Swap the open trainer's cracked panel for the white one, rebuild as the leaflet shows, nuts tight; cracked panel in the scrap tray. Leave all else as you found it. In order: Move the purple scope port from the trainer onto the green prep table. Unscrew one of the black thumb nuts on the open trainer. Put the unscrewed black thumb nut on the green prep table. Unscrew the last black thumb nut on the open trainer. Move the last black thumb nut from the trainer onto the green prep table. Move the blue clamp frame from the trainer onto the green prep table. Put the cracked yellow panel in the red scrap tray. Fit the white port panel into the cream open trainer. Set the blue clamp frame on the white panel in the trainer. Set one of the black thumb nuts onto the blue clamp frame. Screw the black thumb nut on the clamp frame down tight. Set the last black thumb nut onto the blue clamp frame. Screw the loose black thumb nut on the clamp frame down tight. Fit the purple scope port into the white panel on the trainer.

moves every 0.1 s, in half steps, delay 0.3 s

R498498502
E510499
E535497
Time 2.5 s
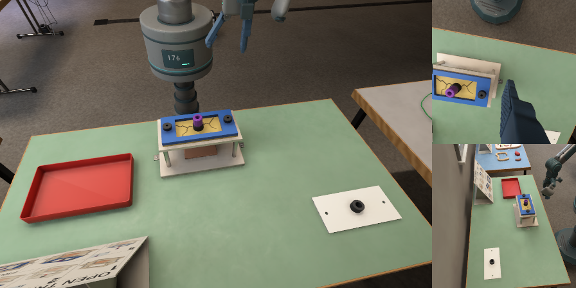C550 R520592420499600500600501505090e481478492

E568495
E597493
E608492
E598493
E569495
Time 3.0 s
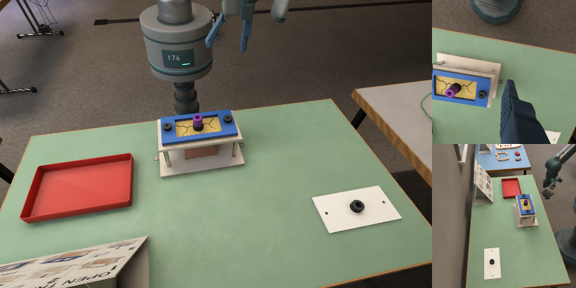C550 R520592420499600500600501505090e481478492

hold
hold
hold
hold
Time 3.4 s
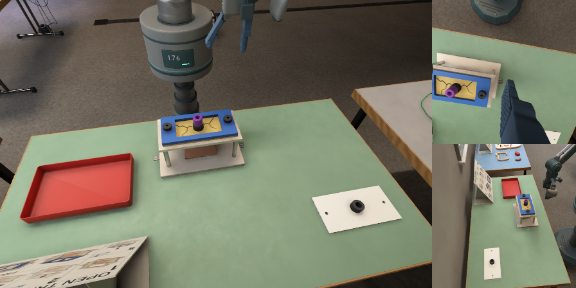C550 R520592420499600500600501505090e481478492

hold
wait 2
B503505500
B509515500
B517528500
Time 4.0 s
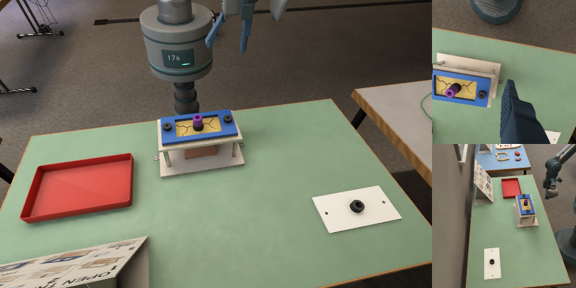C550 R520592420499600500600501505090e481478492

B523540500
B529549499
B532554499
B533556500
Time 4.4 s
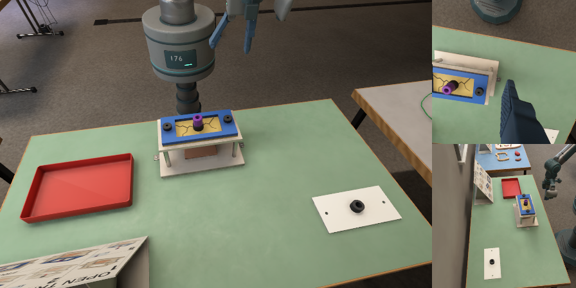C550 R526592416499600500600501505090e491478486

R498496504 B531554500
B528549500
B523540500
B517528500
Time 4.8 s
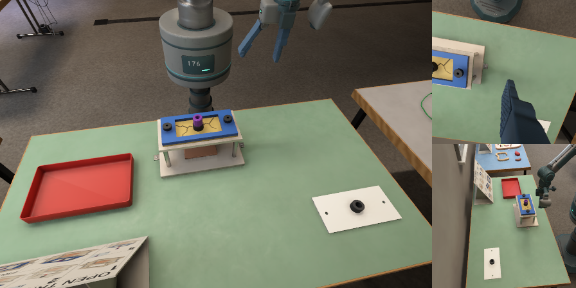C550 R549592405499600501600501505090e513478475

B509515500
hold
hold
hold
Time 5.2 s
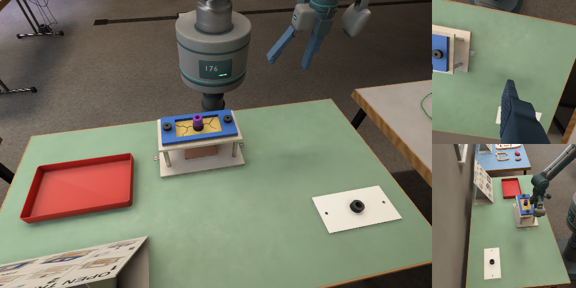C550 R564592397499600501600501505090e525478469

hold
hold
hold
hold
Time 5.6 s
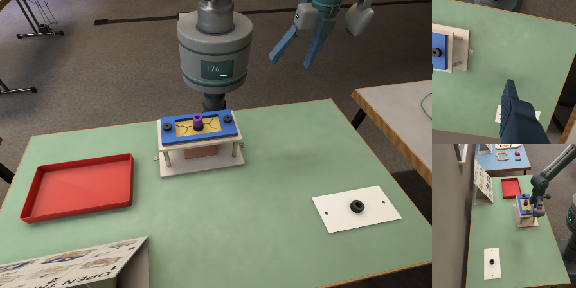C550 R564592397499600500600501505090e526478469

R476498501496502498460
R452498495490504493500
R422496492483506489500
R406494490478508489500
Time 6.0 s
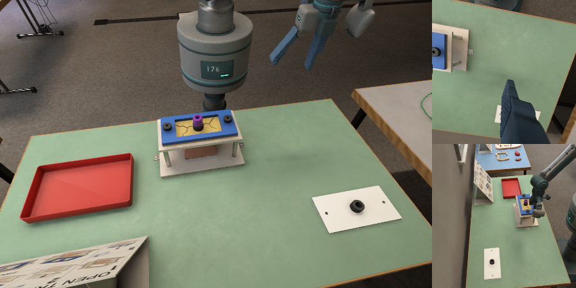C550 R564592397499600500600501505090e525478469

R394496491476508491500
R390496488474510494500
R390496488472512494500
R390496488472512497500
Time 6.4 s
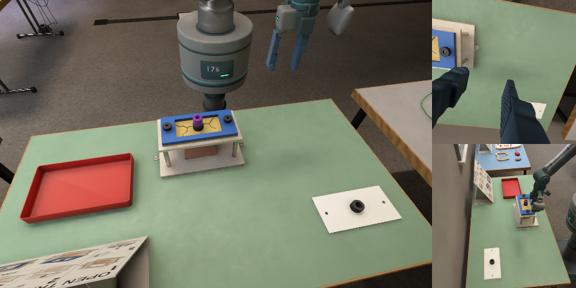C550 R549592395506599489600494501050e515473477

R389502487472512501500
R389510486472512504500
R392524488470512505500
R396538489471512507500
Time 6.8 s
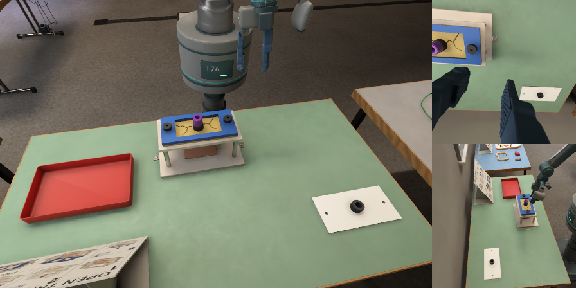C550 R527592393509595470599490495050e507469485

R406554490471510510500
R416568490473508512500
R426576492476506514500
R434578495478504514500
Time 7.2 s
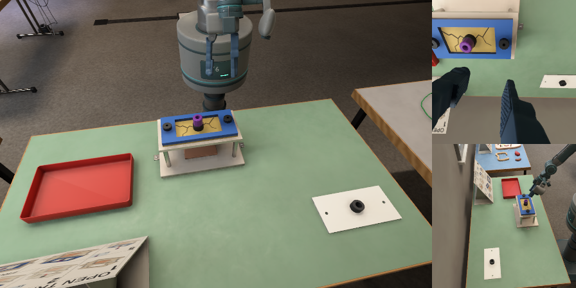C550 R507597390503588452599491489050e503470483

R453564498484504513500
R474546500489502510500
R488522502
hold
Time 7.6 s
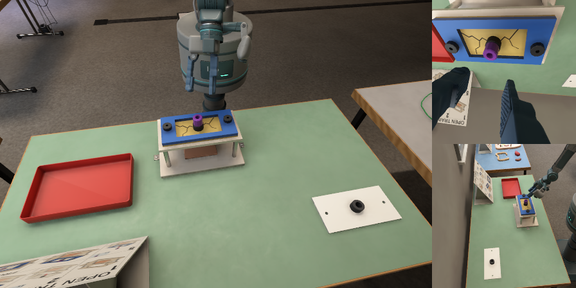C550 R493612388494579439599497487050e500476467

hold
hold
hold
hold
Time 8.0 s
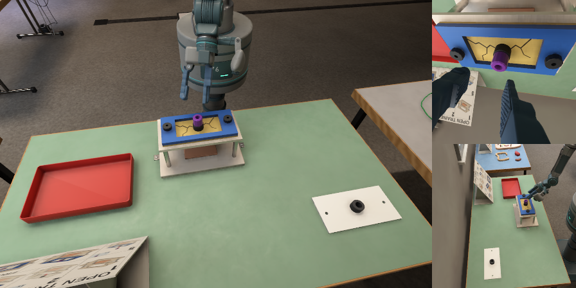C550 R491617388492577436599500486050e499478463

hold
hold
R500496502
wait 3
R503516494498500500500
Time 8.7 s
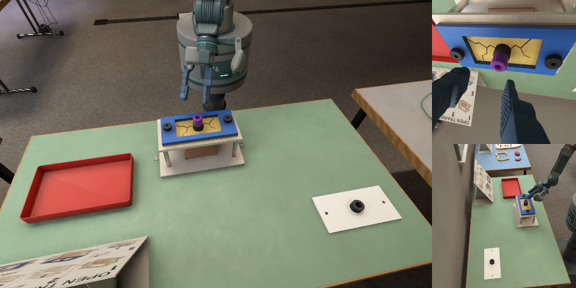C550 R491617388491577437599500486050e499478463

R504536485
R503554479
R502554482500498502500
R499546490
R498534498
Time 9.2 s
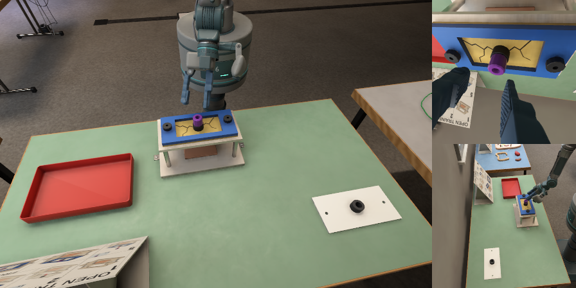C550 R491623385491576436599500486050e499483455

R496528502
R497524504
R498514502
R500502502
